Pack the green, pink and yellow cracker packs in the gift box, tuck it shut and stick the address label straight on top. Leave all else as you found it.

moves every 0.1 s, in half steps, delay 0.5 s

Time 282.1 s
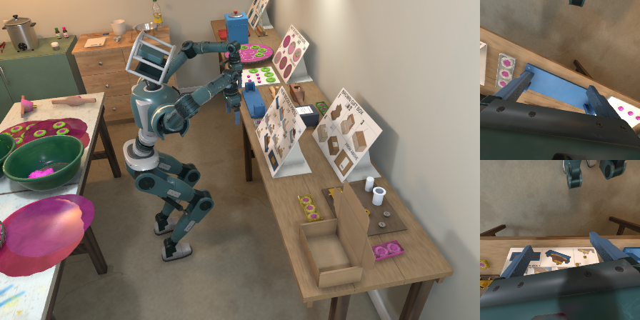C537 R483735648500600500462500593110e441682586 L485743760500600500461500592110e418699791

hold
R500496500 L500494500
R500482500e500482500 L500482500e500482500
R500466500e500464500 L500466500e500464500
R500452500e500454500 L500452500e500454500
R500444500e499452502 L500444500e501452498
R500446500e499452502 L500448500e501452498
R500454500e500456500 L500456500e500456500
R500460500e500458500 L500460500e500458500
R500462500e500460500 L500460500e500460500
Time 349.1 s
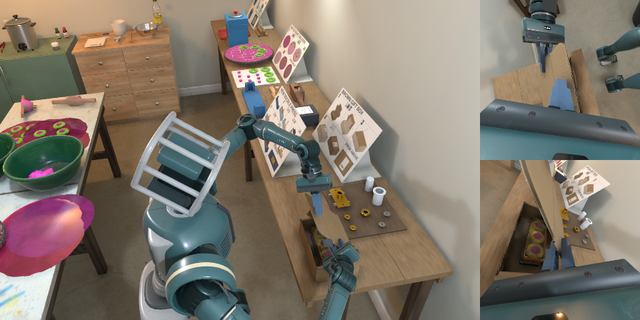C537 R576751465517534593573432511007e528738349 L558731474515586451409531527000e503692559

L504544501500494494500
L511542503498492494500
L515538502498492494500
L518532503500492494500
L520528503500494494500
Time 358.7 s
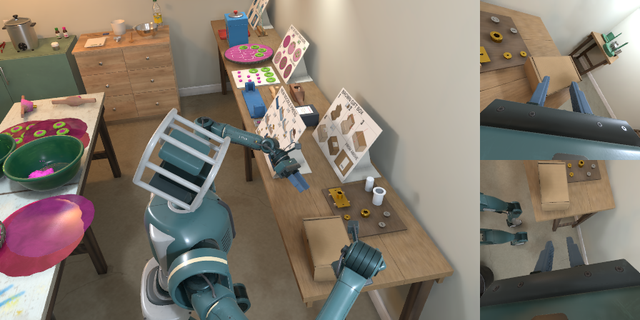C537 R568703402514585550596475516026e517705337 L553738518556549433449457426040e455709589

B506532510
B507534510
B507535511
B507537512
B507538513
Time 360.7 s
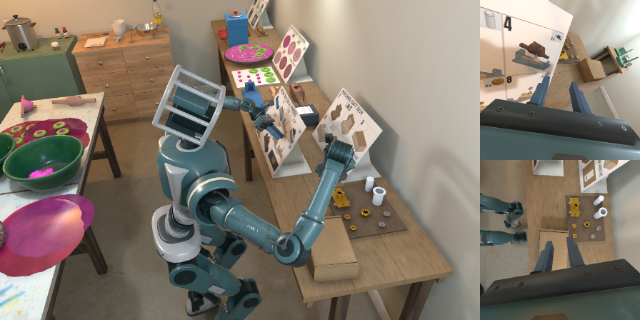C537 R570703498506585552592475531026e531705426 L536738609566549443462457418040e427709664

B506530509
B505527509
B505524508
B504522507
B504520506
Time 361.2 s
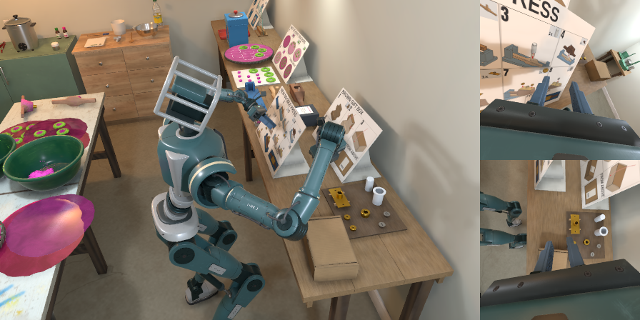C537 R568703521503585552590475535026e532705448 L530738632568549446465457417040e419709682

B504518506
B503515505
B502511504
B502508503
B501505502
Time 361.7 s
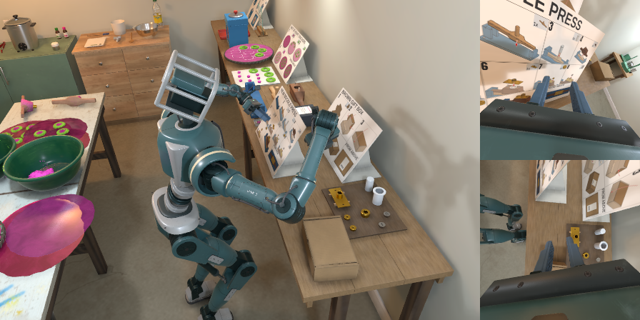C537 R566703538502585552589475537026e532705463 L524738647570549448468457416040e412709693

hold
hold
hold
hold
hold
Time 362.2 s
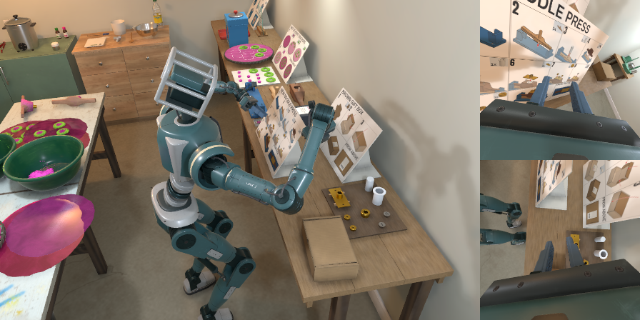C537 R565703547501585552589475539026e532705470 L521738655571549449469457415040e409709699

hold
hold
L500498515491494505500
L500496535481486512500
L498496567467474522500
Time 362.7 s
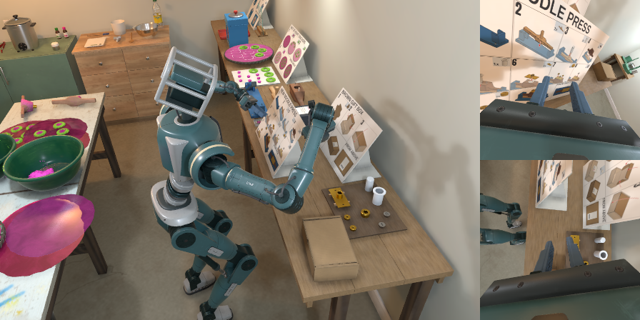C537 R565703547501585552589475539026e532705470 L521738655571549449469457415040e409709699

L498496594454466530500
L502500616449464531500
L507506627446464530500
L518514628450466529500
L528522625453468526500
L542532619457468523500
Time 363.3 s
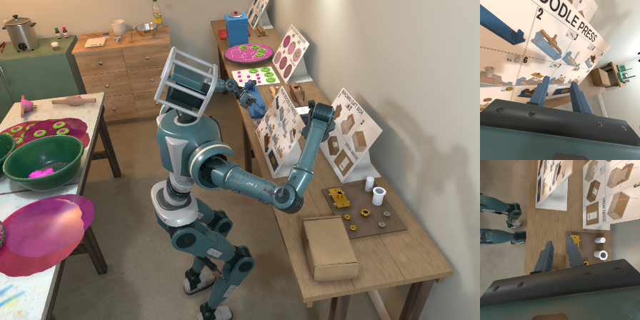C537 R565703547501585552589475539026e532705470 L521737665572548450486440421040e406709698

L556542609460466520500e579508508
L574552593463464517500e592514503
L588560575468462511500e595522496
L596566552473460508500
L595562535478462504500
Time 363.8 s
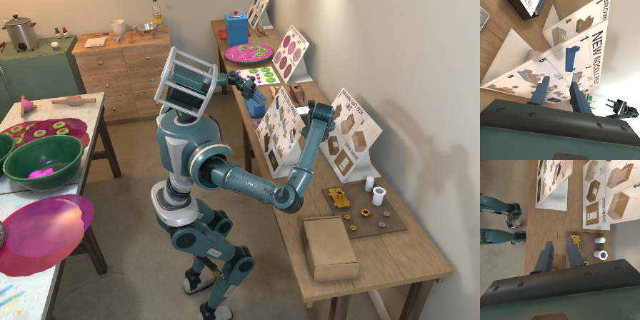C537 R565703547501585552589475539026e532705470 L525741698575544452524413458040e415711700

L578548519486470502500
L553534510492480500500
L528516502
L510506499500496500500
hold
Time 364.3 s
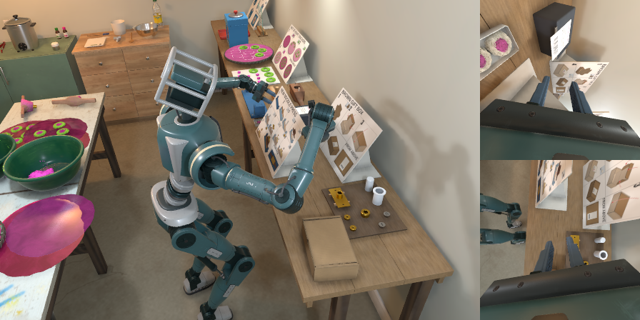C537 R565703547501585552589475539026e532705470 L545755718585540465542409497040e439717698

hold
L508508498
L515520496
L529530492
L535534490
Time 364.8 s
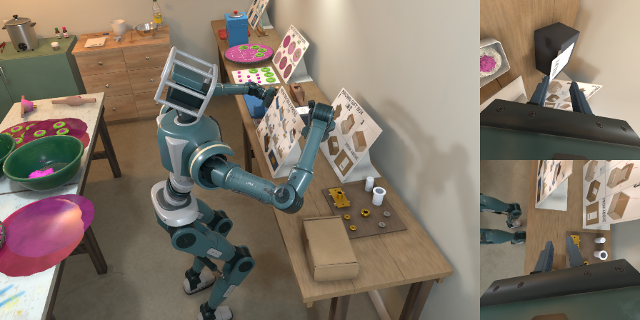C537 R565703547501585552589475539026e532705470 L555761720588539473542410508040e445720697

L538524487
L534512488
L529502492
L519502494
hold
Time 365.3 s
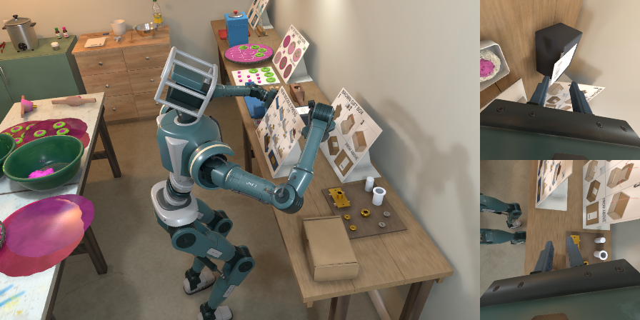C537 R565703547501585552589475539026e532705470 L559765718588539473542410507040e451724694

L504500499
hold
L500500500499500498460
hold
L498500501500500500500
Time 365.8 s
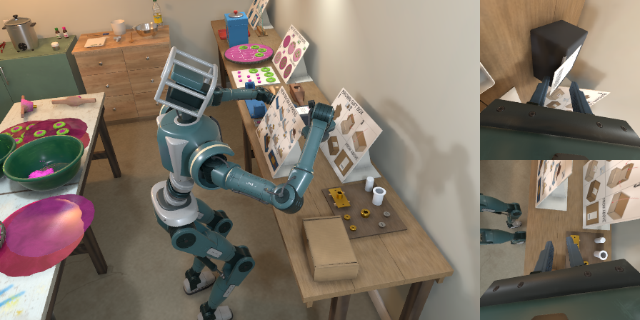C537 R565703547501585552589475539026e532705470 L566768716588539473542409507040e458726690

hold
hold
hold
hold
hold
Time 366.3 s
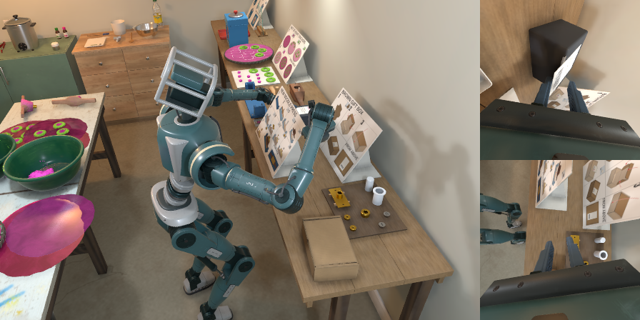C537 R565703547501585552589475539026e532705470 L566768716589538473541409507022e458726690

L498494501
L496484499
L494470500
L491458498
L491450498
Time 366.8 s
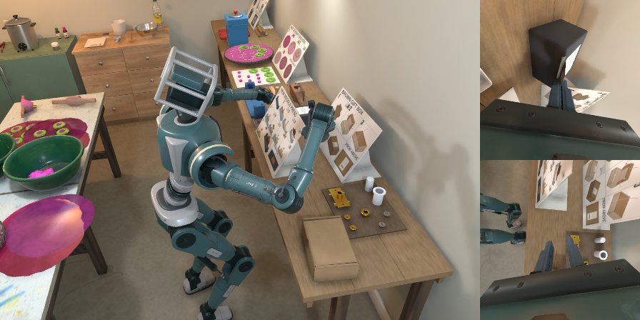C537 R565703547501585552589475539026e532705470 L566768716588538473541409507000e458726690

L491446496
L491438498
L495426497496502499500
L501406496489504499500
L506388492483506499500
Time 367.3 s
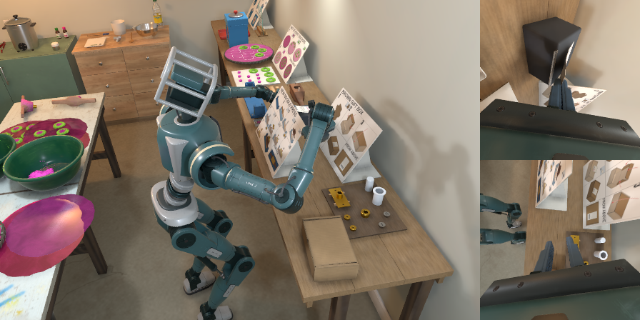C537 R565703547501585552589475539026e532705470 L565761716588538473541409507000e454721693

L512370484476506495500e515452494
L518362476472504489500e514452492
L523360464472502483500
L527362455474498481500
L530364446477494477500
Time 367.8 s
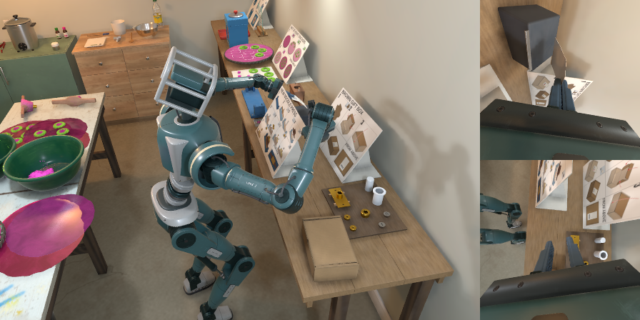C537 R565703547501585552589475539026e532705470 L564741715588536470541410511000e451711695

L532368437482492474500
L535376427486490473500
L538384423490488472500
L540394414494488471500
L543406402496486472500
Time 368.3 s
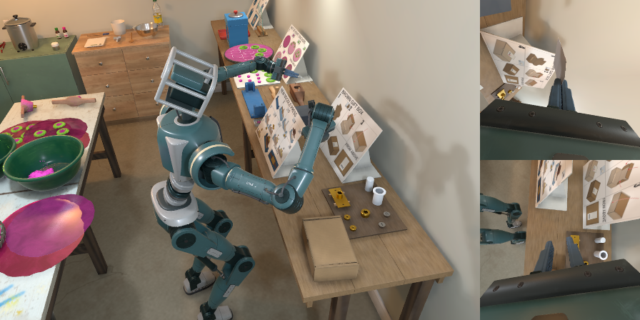C537 R565703547501585552589475539026e532705470 L570706707591517463530410532000e452701694

L546430391503488474500
L548456384509490479500
L548498384518494489500
L545534387522498498500
L538568400527504507500
